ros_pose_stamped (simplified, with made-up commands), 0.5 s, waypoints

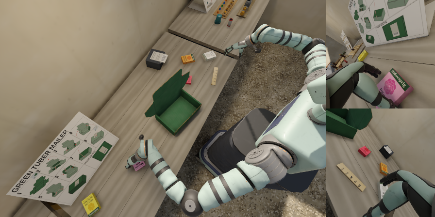R 488 -297 143, -1 0 -100, 87 50 0, 79, tips 12 -6 105, 18 85 105, 4 85 105. L 461 592 37, -1 0 -100, -21 -98 0, 79, tips 13 6 104, 17 -85 105, 3 -85 105. Base. Camera 273 506 937, 31 -25 -92, -70 -71 -4
right_pose: {position: {x: 0.4877, y: -0.2971, z: 0.1429}, orientation: {x: -0.502, y: -0.865, z: 0.001, w: 0.003}}
right_gripper: {position: 0.0787}
right_thumb: {thumb_x: 0.0123, thumb_y: -0.0063, thumb_z: 0.1045}
right_index: {index_x: 0.0177, index_y: 0.0848, index_z: 0.1053}
right_middle: {middle_x: 0.0038, middle_y: 0.0852, middle_z: 0.1055}
left_pose: {position: {x: 0.4612, y: 0.5920, z: 0.0372}, orientation: {x: 0.994, y: -0.108, z: -0.005, w: 0.000}}
left_gripper: {position: 0.0788}
left_thumb: {thumb_x: 0.0128, thumb_y: 0.0062, thumb_z: 0.1045}
left_index: {index_x: 0.0173, index_y: -0.0853, index_z: 0.1055}
left_middle: {middle_x: 0.0032, middle_y: -0.0850, middle_z: 0.1050}
base: {forward: 0.0000, left: 0.0000, turn_left: 0.000}

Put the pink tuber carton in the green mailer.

right_pose: {position: {x: 0.4877, y: -0.2972, z: 0.1429}, orientation: {x: -0.502, y: -0.865, z: 0.001, w: 0.002}}
right_gripper: {position: 0.0786}
right_thumb: {thumb_x: 0.0126, thumb_y: -0.0058, thumb_z: 0.1048}
right_index: {index_x: 0.0176, index_y: 0.0841, index_z: 0.1056}
right_middle: {middle_x: 0.0038, middle_y: 0.0853, middle_z: 0.1054}
left_pose: {position: {x: 0.4607, y: 0.5920, z: 0.0151}, orientation: {x: 0.994, y: -0.107, z: -0.003, w: -0.001}}
left_middle: {middle_x: 0.0033, middle_y: -0.0852, middle_z: 0.1050}
base: {forward: 0.0000, left: -0.0002, turn_left: 0.000}
